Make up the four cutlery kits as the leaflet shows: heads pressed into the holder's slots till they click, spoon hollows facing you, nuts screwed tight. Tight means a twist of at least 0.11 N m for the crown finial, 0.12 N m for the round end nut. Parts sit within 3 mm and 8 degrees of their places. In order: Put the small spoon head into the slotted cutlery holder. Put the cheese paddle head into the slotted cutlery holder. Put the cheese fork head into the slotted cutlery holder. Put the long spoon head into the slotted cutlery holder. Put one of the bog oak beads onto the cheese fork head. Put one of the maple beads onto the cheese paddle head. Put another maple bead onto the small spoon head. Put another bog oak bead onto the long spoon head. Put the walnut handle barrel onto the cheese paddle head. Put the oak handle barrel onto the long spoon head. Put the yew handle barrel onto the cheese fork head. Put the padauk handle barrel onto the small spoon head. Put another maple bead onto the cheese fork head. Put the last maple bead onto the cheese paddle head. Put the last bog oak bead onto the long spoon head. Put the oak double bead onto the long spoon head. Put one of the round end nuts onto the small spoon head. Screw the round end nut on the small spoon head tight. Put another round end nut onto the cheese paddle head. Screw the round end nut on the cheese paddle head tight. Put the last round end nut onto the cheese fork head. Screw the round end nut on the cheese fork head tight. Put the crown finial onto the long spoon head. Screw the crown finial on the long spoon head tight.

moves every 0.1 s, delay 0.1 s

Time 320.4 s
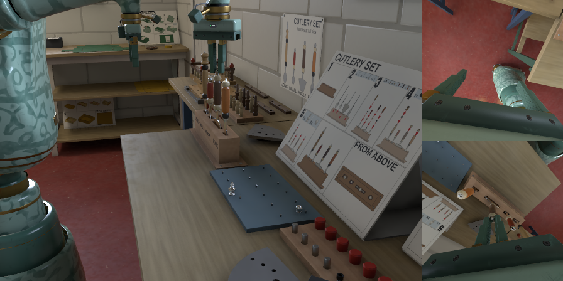C519 R502544520501600500413501550011e467485455 L434551606500600500523500403110e373486645

R499500500500550501500
R499501500500550501500
R499500500500551501500
R499500500500550501500
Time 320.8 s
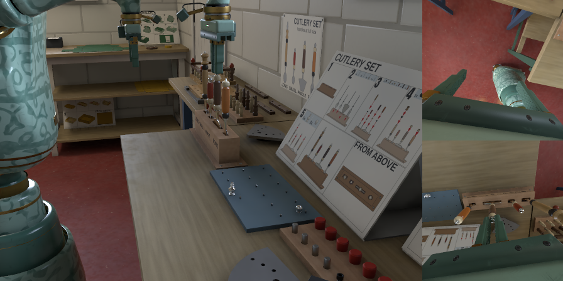C519 R502544520501600500473500596011e466480456 L434551606500600500523500403110e373486645

R500501500500550500500
R500501500500550500500
R499501500500550501500
R500500500501550501500
